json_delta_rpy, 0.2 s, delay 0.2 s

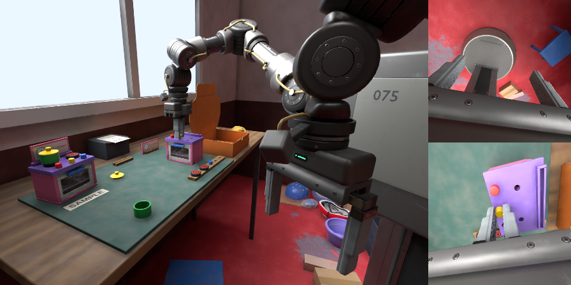R 289 -637 921, 0 0 -100, -81 -59 0, 13. L 315 -39 931, 0 0 -100, 0 -100 0, 110. Camera 537 125 1122, -44 -85 -28, -89 46 2

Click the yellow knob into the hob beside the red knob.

{"right": {"position": {"x": -0.1, "y": 0.1, "z": -0.6}, "grip": 0.08}}
